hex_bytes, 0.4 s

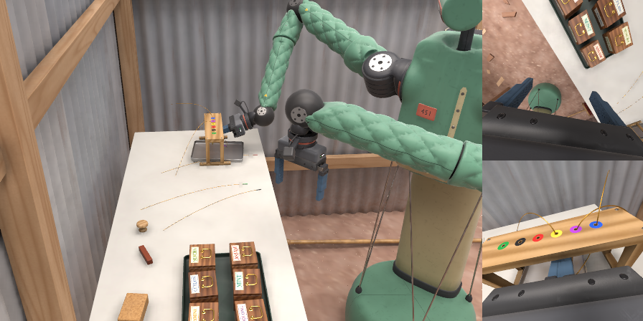R -103 867 1781, -94 34 -8, -8 0 100, 0. L 146 648 1033, 0 100 0, -76 0 65, 110. Camera 1740, 0 49 87, 100 0 0

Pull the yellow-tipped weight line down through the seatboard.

7387FE80B7FD6EC7FBFFF800800800800800800000
